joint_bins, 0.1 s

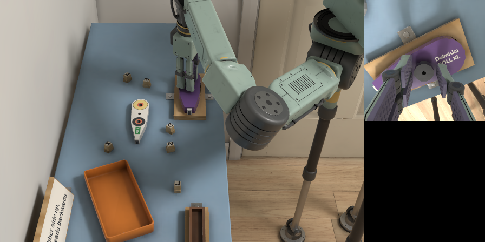R joints -41 100 69 129 68 100 131, 535 -149 58, 0 0 -100, -69 -73 0, 33. Torso joints 557. Camera 858 862 914, -21 -70 -69, -96 28 0

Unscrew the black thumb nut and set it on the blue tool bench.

128 128 128 128 128 128 128 43 128
